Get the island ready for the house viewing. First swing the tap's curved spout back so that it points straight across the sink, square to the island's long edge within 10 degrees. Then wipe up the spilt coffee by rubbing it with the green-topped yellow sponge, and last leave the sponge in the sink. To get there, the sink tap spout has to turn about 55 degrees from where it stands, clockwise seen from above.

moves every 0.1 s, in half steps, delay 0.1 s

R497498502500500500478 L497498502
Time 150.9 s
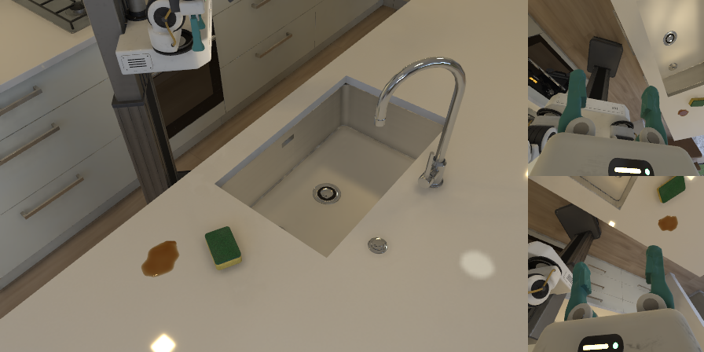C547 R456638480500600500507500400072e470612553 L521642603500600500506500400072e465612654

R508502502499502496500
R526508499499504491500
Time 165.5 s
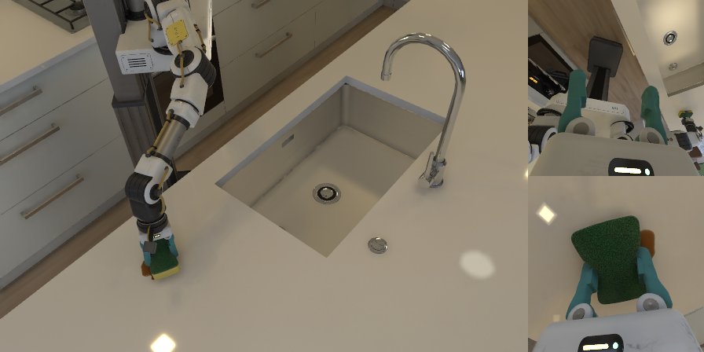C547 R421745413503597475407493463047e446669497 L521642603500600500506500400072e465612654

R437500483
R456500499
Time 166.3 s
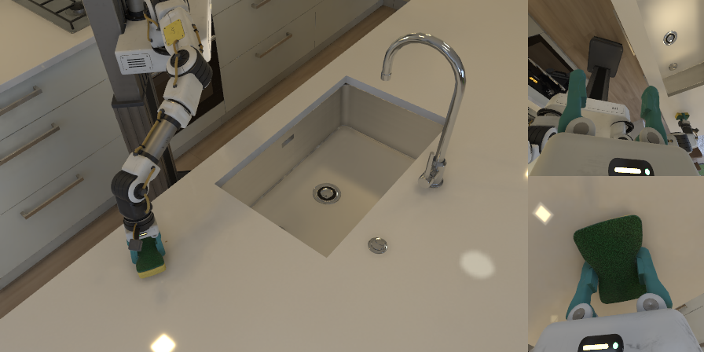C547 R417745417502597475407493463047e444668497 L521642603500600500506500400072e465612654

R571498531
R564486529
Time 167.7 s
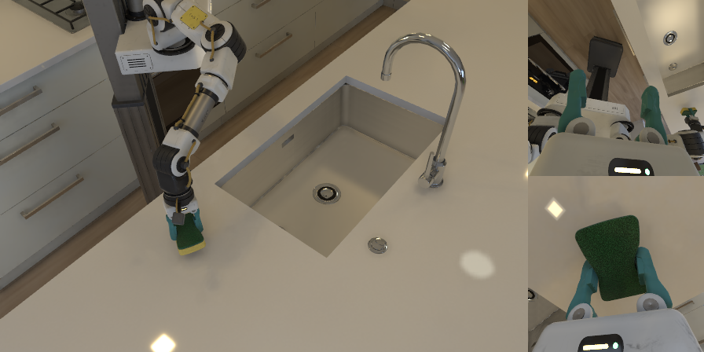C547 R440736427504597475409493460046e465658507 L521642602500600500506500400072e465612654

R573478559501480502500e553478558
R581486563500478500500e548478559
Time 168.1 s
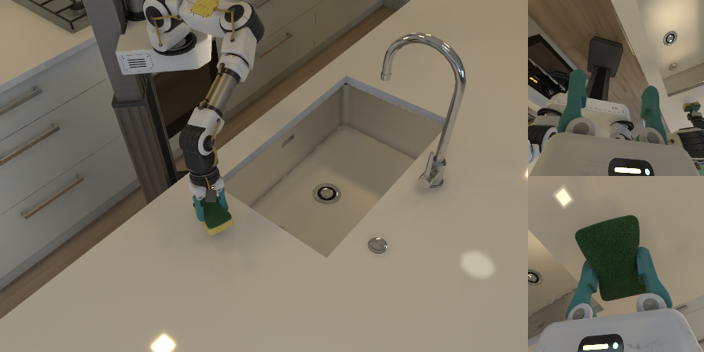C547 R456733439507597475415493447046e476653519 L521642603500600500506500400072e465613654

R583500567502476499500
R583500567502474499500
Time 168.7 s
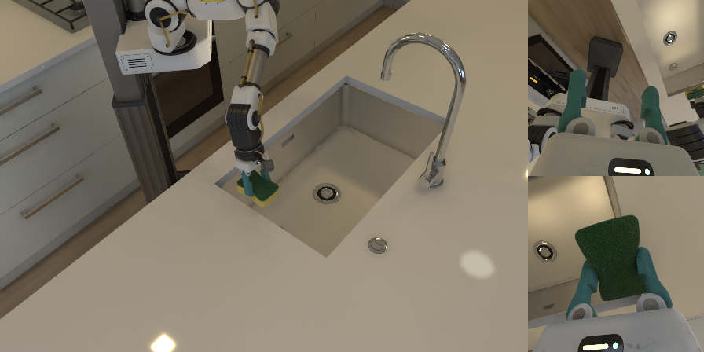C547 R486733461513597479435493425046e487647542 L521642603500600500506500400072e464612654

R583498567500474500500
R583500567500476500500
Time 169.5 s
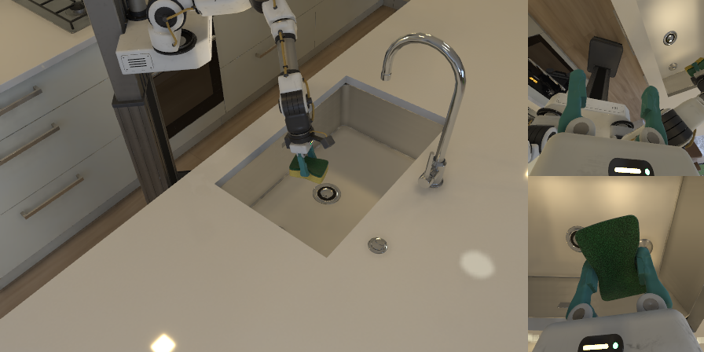C547 R517747483519597484461492408046e490654556 L521642603500600500506500400072e464612654

R502600506
R496604501501500497500
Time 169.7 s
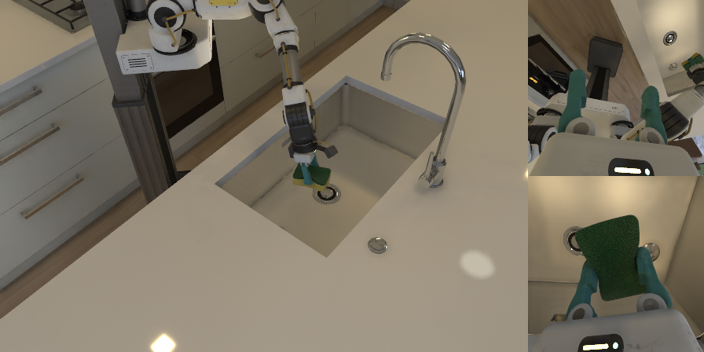C547 R518758484519597484462493408046e490661553 L521642602500600500506500400072e464612654

R494604499e491580472
R496602501
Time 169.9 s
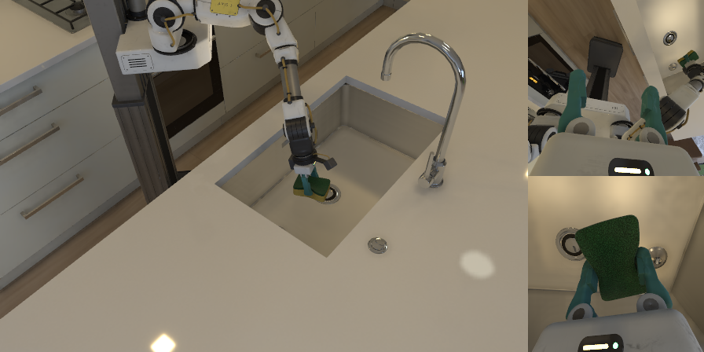C547 R518769484519597485462493408046e490669550 L521642602500600500506500400072e464612654

R496596501
R496588501
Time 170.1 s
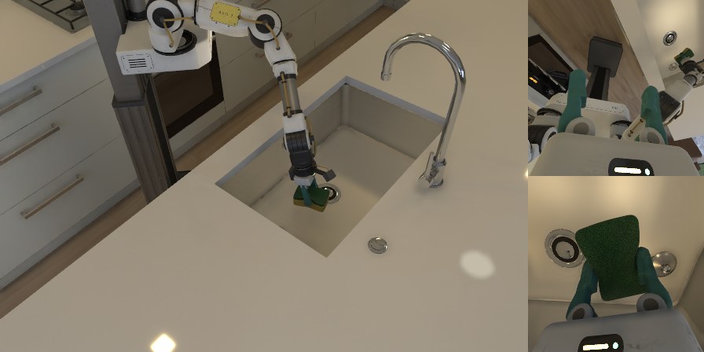C547 R518777484519597485462493408046e489674549 L521642603500600500506500400072e464613654

R494574499
R494560499
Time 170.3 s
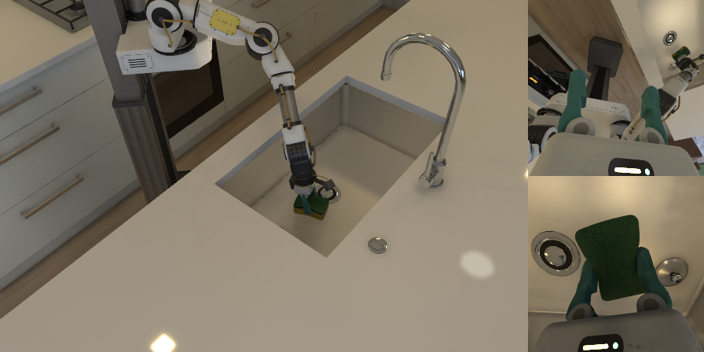C547 R518787484519597485462493408046e486681546 L521642603500600500506500400072e464612654

R496546501
R496534501
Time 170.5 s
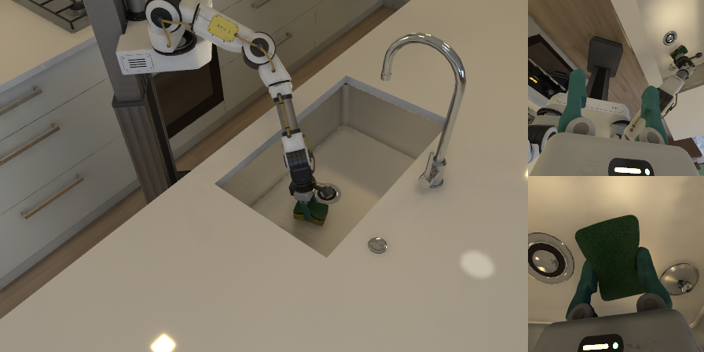C547 R518793484520597485461493408046e483687543 L521642602500600500506500400072e464612654

R496518501
hold
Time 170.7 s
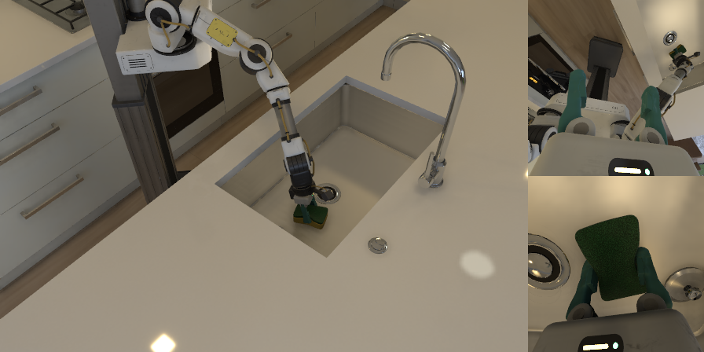C547 R518797484520597485461493408047e481691541 L521642603500600500506500400072e464612654

hold
hold
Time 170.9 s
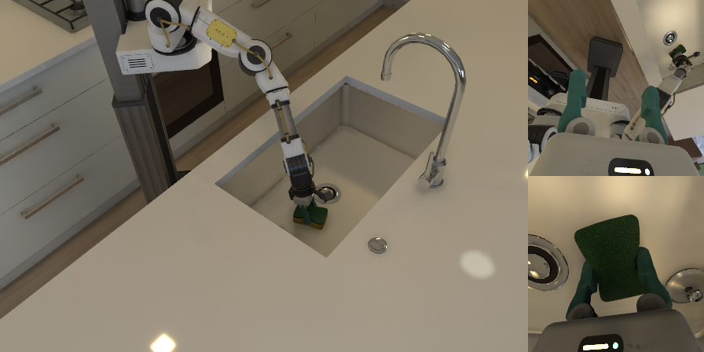C547 R518797484520597484461493408047e481691541 L521642603500600500506500400072e464612654

hold
R498498501500500500525
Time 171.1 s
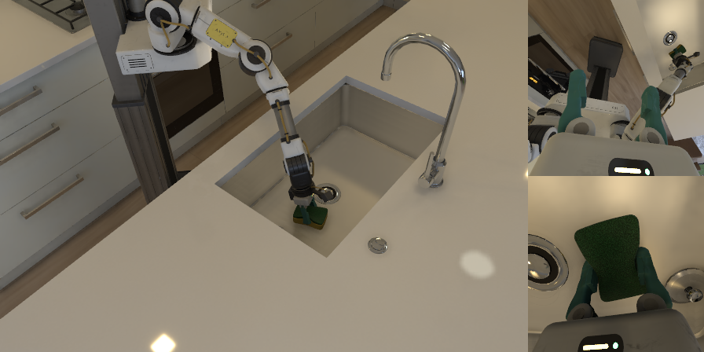C547 R518797484520597484461493408047e481691541 L521642603500600500506500400072e464613654

hold
hold
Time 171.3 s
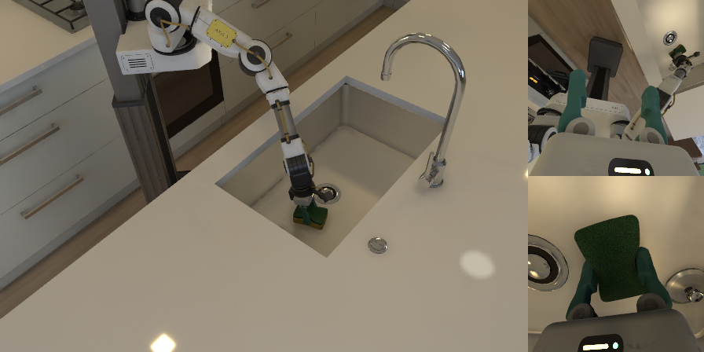C547 R518797484520597485461493408047e481691541 L521642603500600500506500400072e464613654

hold
hold
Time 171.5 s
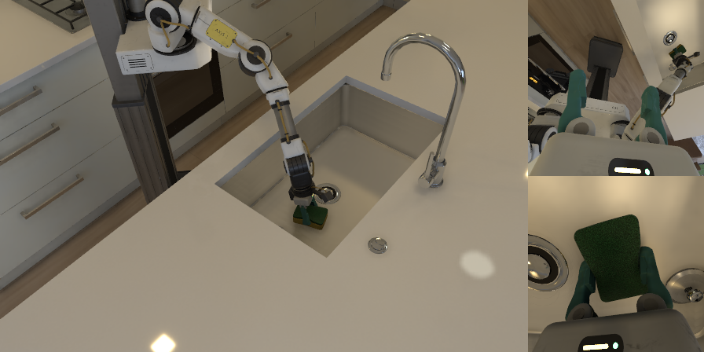C547 R518797484520597485461493408064e481691541 L521642603500600500506500400072e464613654

hold
R498486501
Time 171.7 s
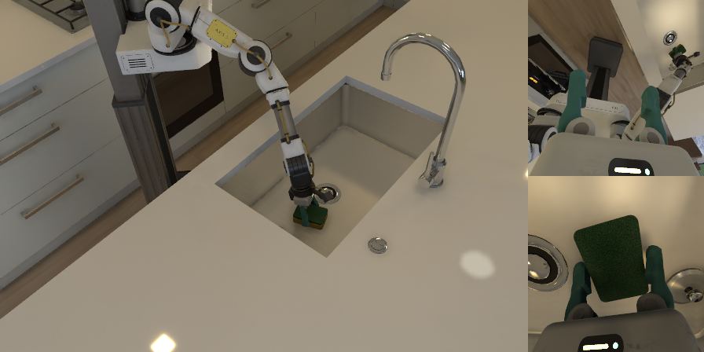C547 R518797484520597485461493408072e481691541 L521642603500600500506500400072e464613654

R498466501
R498446501
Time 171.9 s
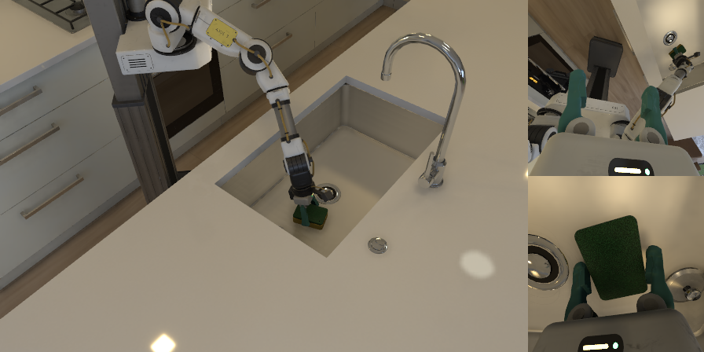C547 R518795484520597485461493408072e481691542 L521642602500600500506500400072e464613654

R497430502
R497414502
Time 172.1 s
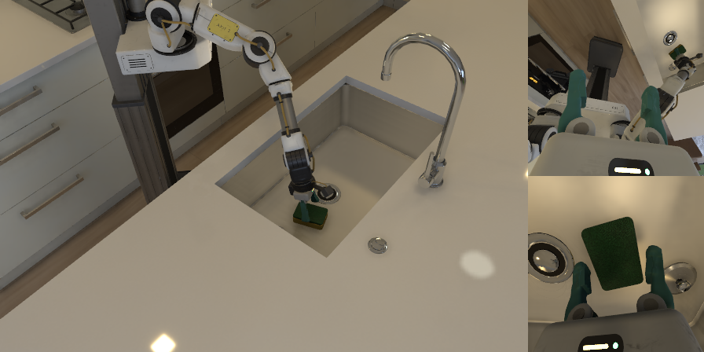C547 R518789484520597485461493408072e484686543 L521642603500600500506500400072e464613654

R498400501
R498392501
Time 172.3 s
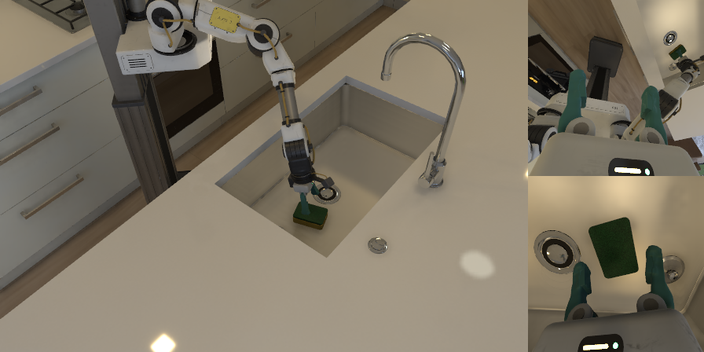C547 R518779484520597484461493408072e487679546 L521642603500600500506500400072e464613654

R498390501
R498388501
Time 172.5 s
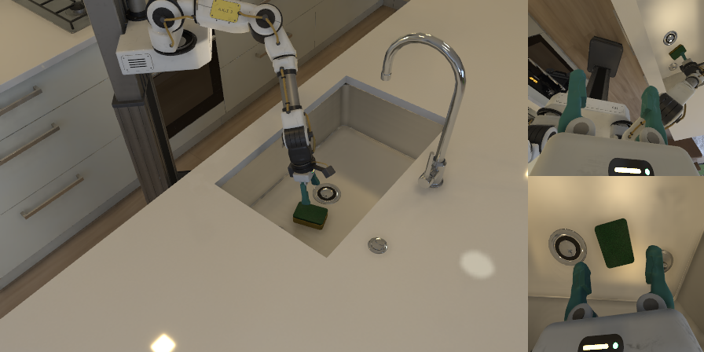C547 R518765484520597484461493408072e490666551 L521642603500600500506500400072e464613654

R498388501
R497388499
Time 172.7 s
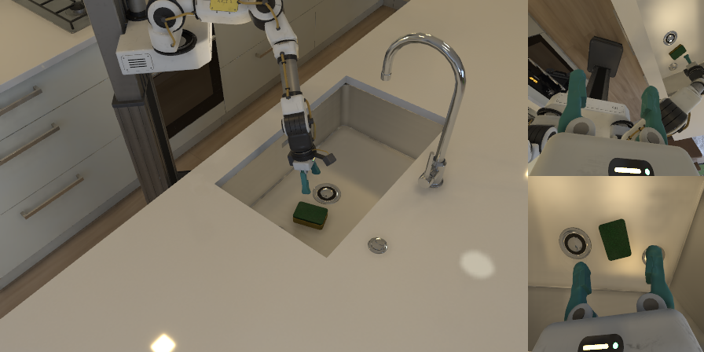C547 R518757484520597484461493408072e490662553 L521642603500600500506500400072e464613654

R497388499
R498394501
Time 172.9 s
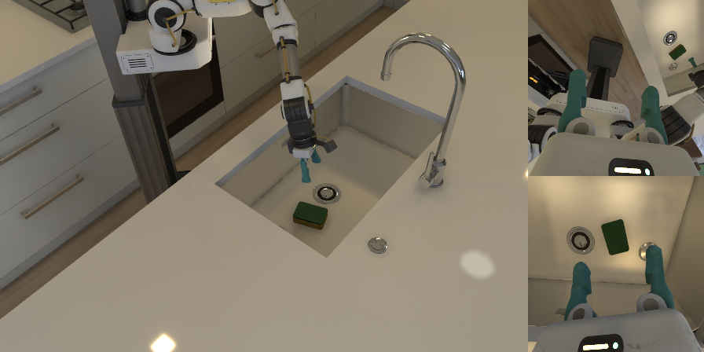C547 R518742484520597484461493408072e490651557 L521642603500600500506500400072e464613654

R498404501e493458525
R498420501
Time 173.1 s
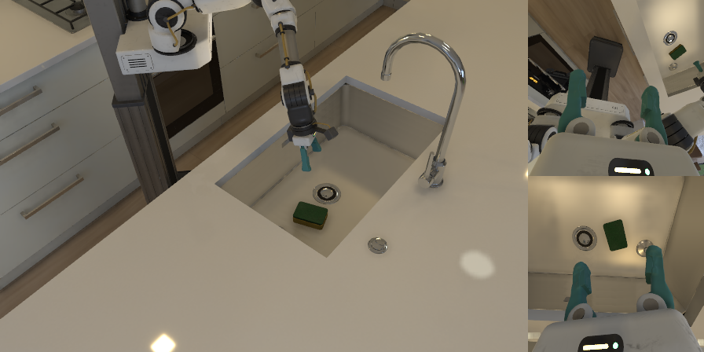C547 R518732484520597484461493408072e489645560 L521642603500600500506500400072e464612654

R498442501
R497464499
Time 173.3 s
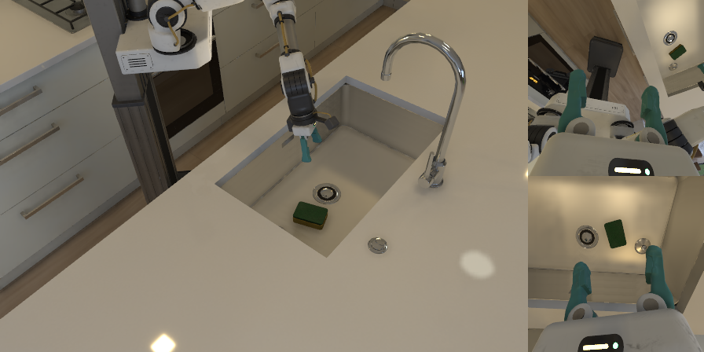C547 R518726484520597485461493408072e488643561 L521642603500600500506500400072e464612654

R497484499
R498494501
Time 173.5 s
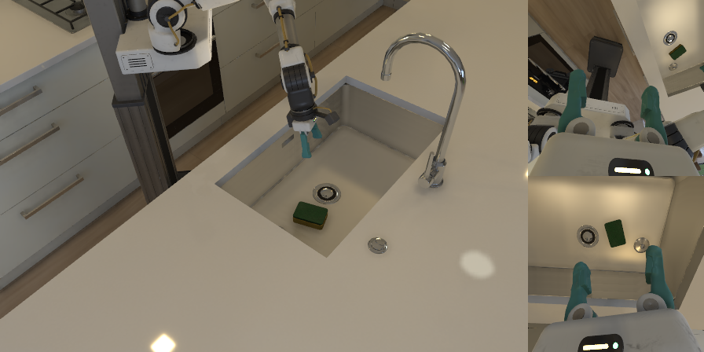C547 R518724484520597485462493408072e488642561 L521642603500600500506500400072e464612654

hold
hold
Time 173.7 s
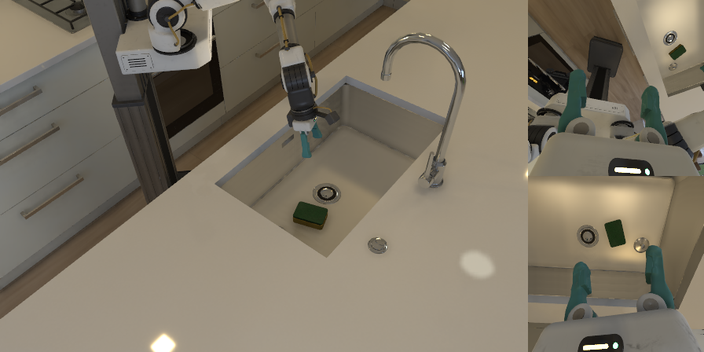C547 R518724484520597485461493408072e488642561 L521642602500600500506500400072e464612654

hold
hold
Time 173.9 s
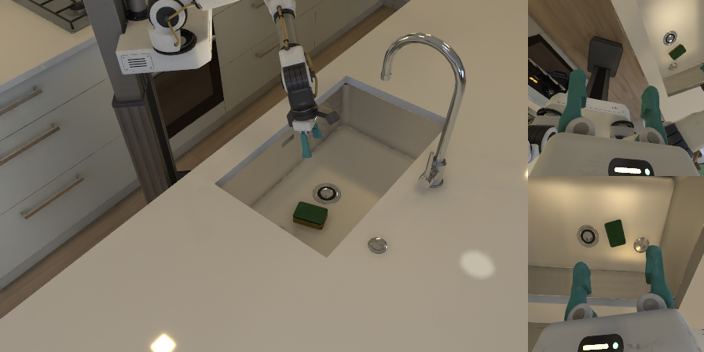C547 R518724484520597485461493408072e488642561 L521642603500600500506500400072e464612654

hold
hold
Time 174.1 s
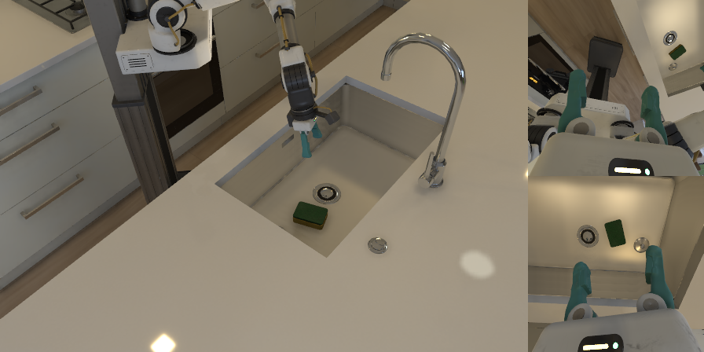C547 R518724484520597485461493408072e488642561 L521642603500600500506500400072e464612654

hold
hold
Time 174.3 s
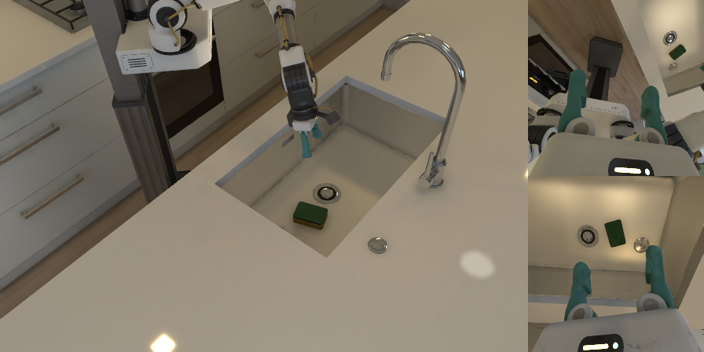C547 R518724484520597485461493408072e488642561 L521642603500600500506500400072e464612654

hold
hold
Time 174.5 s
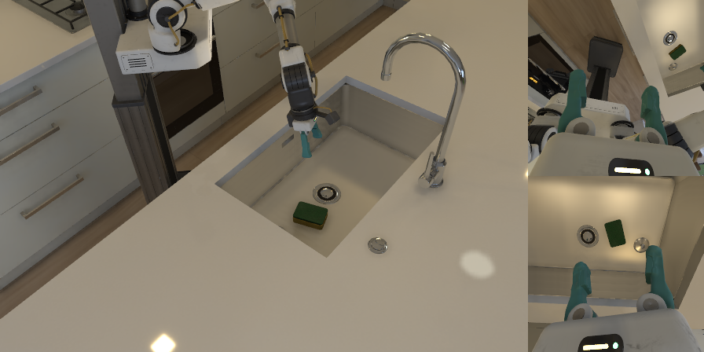C547 R518724484520597485461493408072e488642561 L521642603500600500506500400072e464612654

hold
hold
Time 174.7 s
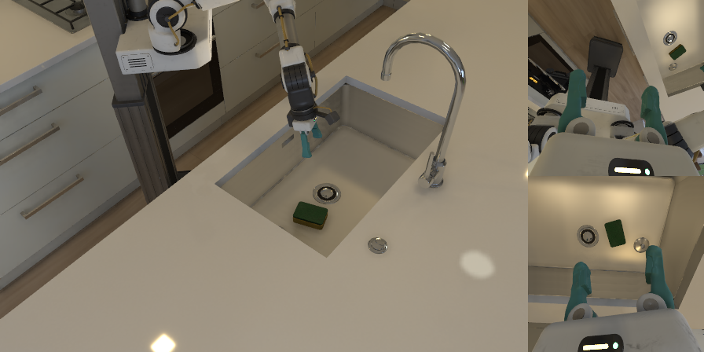C547 R518724484520597485461493408072e488642561 L521642603500600500506500400072e464612654

hold
hold
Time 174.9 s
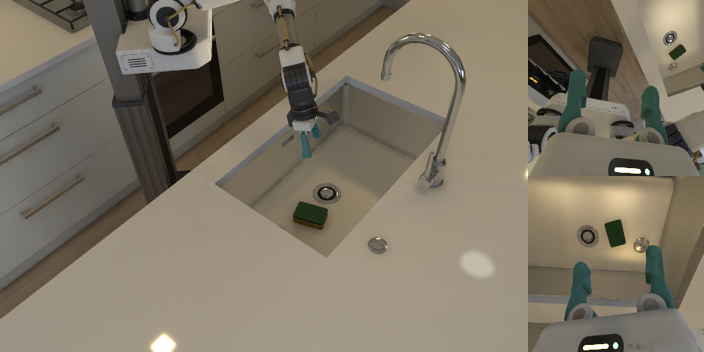C547 R518724484520597485461493408072e488642561 L521642603500600500506500400072e464612654

done
